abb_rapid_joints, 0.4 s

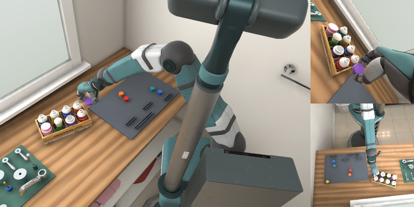R joints -62 39 97 7 -9, 343 561 139, 9 -4 -100, 35 94 -1, 34, tips 15 21 124, 24 71 125, 6 71 125. Torso joints 656. Base. Camera -402 282 1013, 67 -3 -75, 8 -99 11
MoveAbsJ [-62.4,39.2,97.0,6.8,-9.0], vmax, fine, tool0;
g_MoveTo 34.5;
Set_thumb [15.1,21.3,123.9];
Set_index [24.2,71.1,125.1];
Set_middle [6.1,70.5,125.0];
Set_torso [656.0];
Set_base [0.0,0.0,0.0];

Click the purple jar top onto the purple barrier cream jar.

MoveAbsJ [-70.2,45.0,87.6,10.0,-8.5], vmax, fine, tool0;
g_MoveTo 20.0;
Set_thumb [15.6,31.8,122.4];
Set_index [23.0,66.9,124.2];
Set_middle [6.0,65.7,123.6];
Set_base [0.1,0.0,0.0];
